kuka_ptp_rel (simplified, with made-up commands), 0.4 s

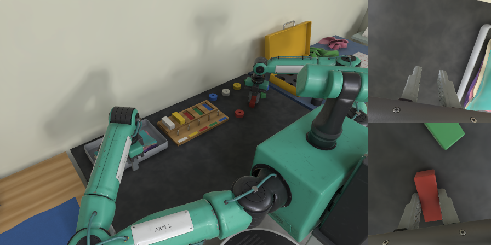R joints 98 62 -104 100 92 -82 98, 579 -387 877, 0 0 -100, -87 -50 0, 28. L joints 97 76 -80 119 -81 103 -46, 459 399 1016, 1 0 -100, 100 -1 1, 26. Torso joints 556. Base. Camera -149 629 1748, 60 -45 -65, -60 -80 0

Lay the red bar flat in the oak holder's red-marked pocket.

R: PTP_REL {A1 0.80, A2 0.20, A3 0.63, A4 0.22, A5 0.54, A6 -1.24, A7 -0.02}
R: GRIP(21.6)
